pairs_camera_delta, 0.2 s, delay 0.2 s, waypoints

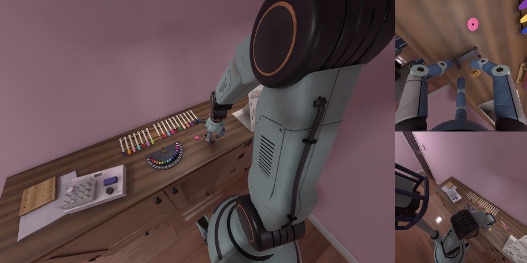R 77 23 708, -4 56 83, 51 -70 50, 41, tips 0 -28 146, 25 15 147, -25 14 146. Base. Head -31 52. Camera 645, 0 -62 -78

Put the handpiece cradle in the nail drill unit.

position x=+0 y=+5 z=+5 rotation rx=+0.1 ry=+0.0 rz=+0.0 grip=-1 thumb thumb_x=+0 thumb_y=+0 thumb_z=+0 index index_x=+0 index_y=+0 index_z=+0 middle middle_x=+0 middle_y=+0 middle_z=+0 | base forward=+0 left=+0 turn_left=+0.0 | head pan=+0.7 tilt=+0.2
